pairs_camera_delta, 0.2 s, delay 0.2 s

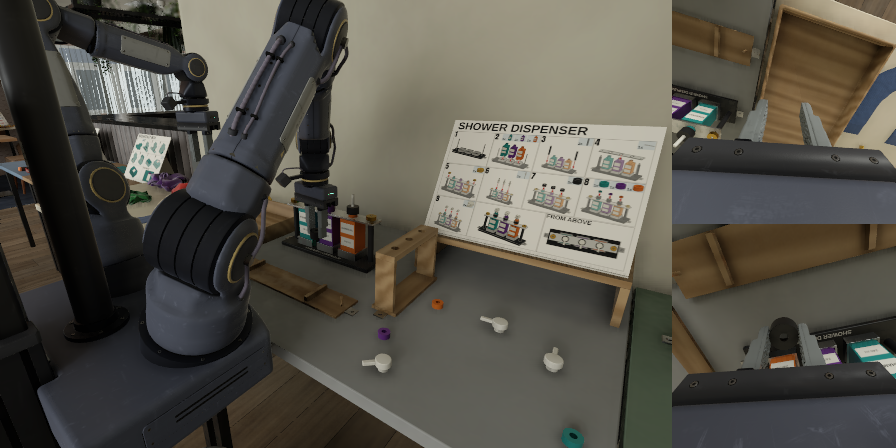R -48 17 906, 2 94 35, -68 -24 69, 32. L -360 -180 985, 2 94 35, -88 -14 46, 38. Base. Camera 444, -2 -94 -35

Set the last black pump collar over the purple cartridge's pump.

R: position x=+11 y=-96 z=+15 rotation rx=-0.5 ry=-26.5 rz=-9.7 grip=-10 | L: position x=+0 y=+0 z=+0 | base forward=+0 left=+0 turn_left=+0.0
